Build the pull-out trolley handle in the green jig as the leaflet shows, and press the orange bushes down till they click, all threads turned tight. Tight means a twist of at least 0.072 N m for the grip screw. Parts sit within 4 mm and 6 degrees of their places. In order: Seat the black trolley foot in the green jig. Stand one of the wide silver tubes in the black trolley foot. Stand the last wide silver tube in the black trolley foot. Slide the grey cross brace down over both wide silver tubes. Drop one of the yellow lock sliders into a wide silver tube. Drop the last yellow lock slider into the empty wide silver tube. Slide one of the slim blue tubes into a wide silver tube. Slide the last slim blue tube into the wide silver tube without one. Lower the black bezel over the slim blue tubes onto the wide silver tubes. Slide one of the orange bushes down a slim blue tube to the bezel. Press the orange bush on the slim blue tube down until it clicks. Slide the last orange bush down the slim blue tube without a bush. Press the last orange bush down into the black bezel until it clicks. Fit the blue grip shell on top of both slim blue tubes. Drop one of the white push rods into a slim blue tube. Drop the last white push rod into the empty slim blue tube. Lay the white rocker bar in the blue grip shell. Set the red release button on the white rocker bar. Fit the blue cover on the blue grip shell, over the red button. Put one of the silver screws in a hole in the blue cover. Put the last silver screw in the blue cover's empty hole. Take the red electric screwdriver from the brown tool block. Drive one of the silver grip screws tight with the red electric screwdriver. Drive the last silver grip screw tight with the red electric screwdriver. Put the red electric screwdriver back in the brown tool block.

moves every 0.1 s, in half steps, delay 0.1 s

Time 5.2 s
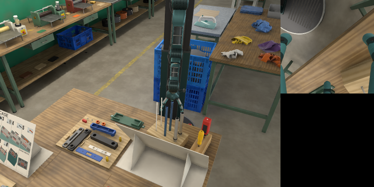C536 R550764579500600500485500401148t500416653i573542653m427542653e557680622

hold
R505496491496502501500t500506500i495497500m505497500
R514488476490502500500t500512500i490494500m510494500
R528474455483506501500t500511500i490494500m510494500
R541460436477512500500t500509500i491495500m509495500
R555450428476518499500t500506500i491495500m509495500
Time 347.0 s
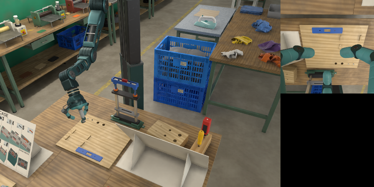C536 R412708488500600500446500584055t500464641i531518642m469518642e416652567

hold
R502502502
R500508500e500508498
R500518500e500518498
R500528500e500528498
R500536500e500536500
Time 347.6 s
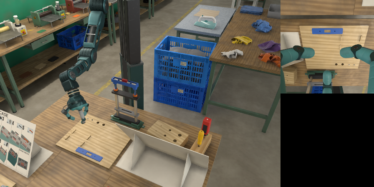C536 R412710488500600500446500584055t500464641i531518642m469518642e416654567

R500546500e500540500
R500552500e500542500
R500550500e500542500
R500544500e500542500
R500540500e500542500
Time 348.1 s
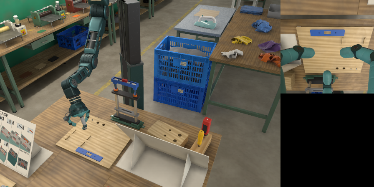C536 R412722488500600500446500584055t500464641i531518642m469518642e416664567

R500542500e500542500
R500540502e500542500
R500538502e500540500
R500538500e500538498
R500540500e500538498
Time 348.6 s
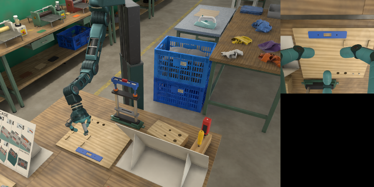C536 R412732488500600500446500584055t500464641i531518642m469518642e416675568

R500538500e500538498
R500534500e500538500
R500536500e500538498
R500538500e500540498
R500542500e500542498
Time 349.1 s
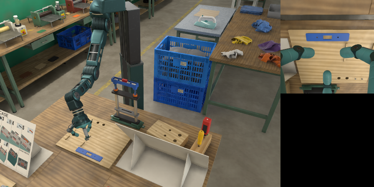C536 R412742488500600500446500584055t500464641i531518642m469518642e416685567

R500540500e500542500
R500542500e500540500
R500540500e500540500
R500540502e500542500
R498538500e500542500
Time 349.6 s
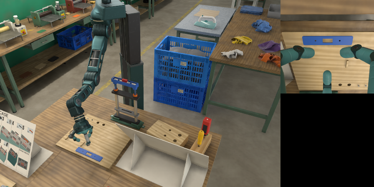C536 R412753488500600500446500584055t500464641i531518642m469518642e416696567

R498540500e500542498
R500542500e500542498
R500542500e500542500
R500542500e500542500
R500538502e500542500
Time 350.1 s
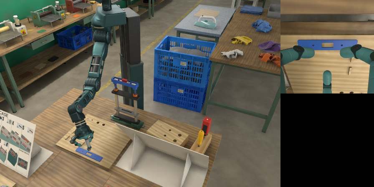C536 R412763488500600500446500584055t500464641i531518642m469518642e416706567

R500530500e500540500
R500522500e500532498
Re500516498
R500502500
hold
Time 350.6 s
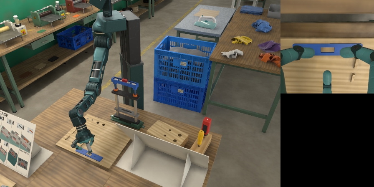C536 R411770488500600500446500584055t500464641i531518642m469518642e416715567

hold
hold
R500512500
R498524500
R498536500
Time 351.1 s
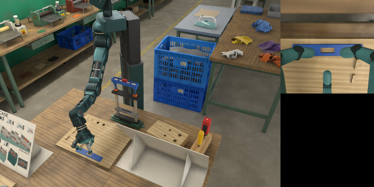C536 R412772488500600500446500584055t500464641i531518642m469518642e416715567

R498544500
R498546500
R500542500500498500500
R500532500
R500522500500500500500
